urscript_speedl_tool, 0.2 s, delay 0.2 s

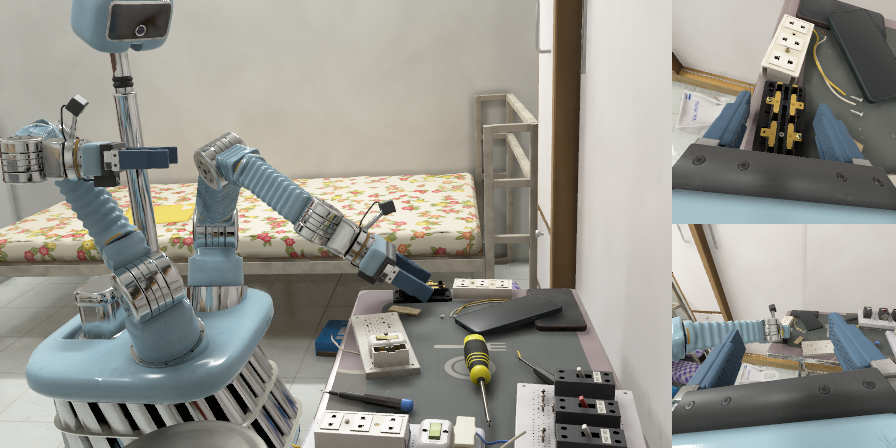R -292 169 1095, 99 7 10, 10 -10 -99, 94. L 128 447 1161, 82 58 -6, -7 0 -100, 71. Camera 474, -2 27 96, 100 7 0

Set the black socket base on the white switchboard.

speedl(in_tool([0.000, 0.000, 0.000, 0.00, 0.00, 0.00]), a=5) # right
rq_move(0) # right
speedl(in_tool([0.001, 0.002, 0.001, 0.00, 0.00, 0.00]), a=5) # left
rq_move(62) # left
